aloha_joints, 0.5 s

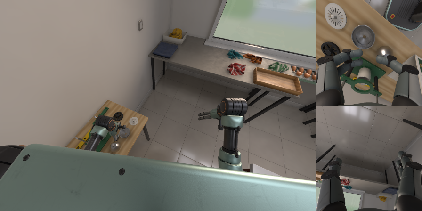R joints 0 7 127 1 -110 -89, 433 -292 311, 27 -11 -96, 1 99 -11, 126, tips 0 -75 146, 12 74 147, -12 74 147. L joints -20 20 110 16 -85 19, 326 319 134, 7 4 -100, -98 -21 -8, 27, tips 0 23 129, 12 -21 131, -12 -21 131. Torso joints 945. Base. Camera 118 -4 893, 53 7 -85, 12 -99 -1
[-0.348, 0.341, 1.915, 0.280, -1.481, 0.326, 0.21, 0.000, 0.023, 0.129, 0.012, -0.021, 0.131, -0.012, -0.021, 0.131, -0.008, 0.128, 2.212, 0.011, -1.926, -1.551, 1.00, 0.000, -0.075, 0.146, 0.012, 0.074, 0.147, -0.012, 0.074, 0.147, 0.945, 0.000, 0.000, 0.000]

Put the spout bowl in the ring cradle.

[-0.347, 0.331, 1.921, 0.269, -1.488, 0.324, 0.21, 0.000, 0.023, 0.129, 0.012, -0.022, 0.131, -0.012, -0.021, 0.131, -0.009, 0.148, 2.209, 0.033, -1.921, -1.537, 1.00, 0.000, -0.075, 0.146, 0.012, 0.074, 0.147, -0.012, 0.074, 0.147, 0.945, -0.004, -0.007, -0.024]
